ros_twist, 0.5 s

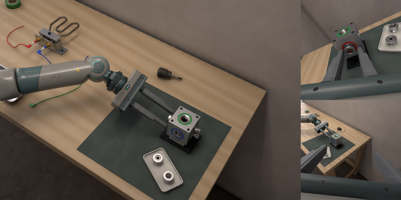R 439 -562 335, 73 54 -43, 57 -82 -6, 128. L 696 -169 62, 5 -93 -36, -95 7 -31, 37. Camera 125 -377 906, 56 26 -78, 48 -87 5

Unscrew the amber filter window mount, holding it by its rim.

right_twist: {linear: {x: 0.000, y: -0.001, z: 0.000}, angular: {x: 0.00, y: 0.00, z: 0.00}}
right_gripper: {position: 0.128}
left_twist: {linear: {x: 0.002, y: -0.001, z: 0.003}, angular: {x: -0.08, y: -1.11, z: 0.00}}
left_gripper: {position: 0.000}
